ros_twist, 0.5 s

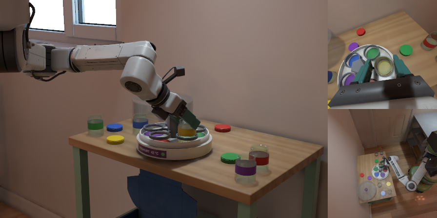R 820 -147 105, 71 -22 -67, -29 -96 0, 60. Camera -212 -854 469, 77 59 -25, 61 -79 0

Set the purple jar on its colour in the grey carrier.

twist: {linear: {x: -0.054, y: -0.110, z: 0.082}, angular: {x: 0.00, y: 0.00, z: -0.20}}
gripper: {position: 0.068}
